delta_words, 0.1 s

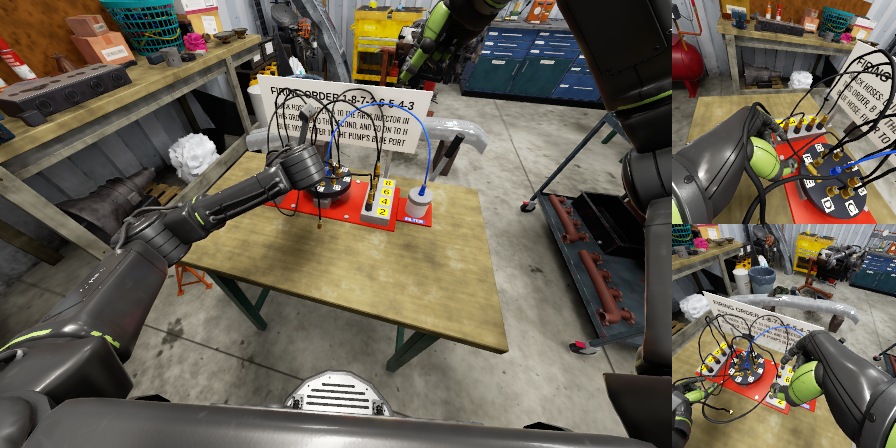R 125 127 467, -48 87 10, 23 2 97, 20, tips 15 22 124, 15 71 126, 6 43 75, -10 40 66, -22 39 59. L -110 361 501, 23 69 69, 96 -4 -28, 18, tips 15 -24 125, 16 -70 125, 6 -44 74, -10 -40 66, -22 -40 59. Base. Head 3 49. Camera 571, 0 76 65, 100 0 0

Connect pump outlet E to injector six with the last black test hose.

R left 4 down 8 near 17 tipleft 1 close 1t501501500i500500500m500500500r500500500l500500500 L left 4 up 27 near 2 tipaway 1 open 1t500501500i500500500m500500500r500500500l500500500 B500500500 E499500
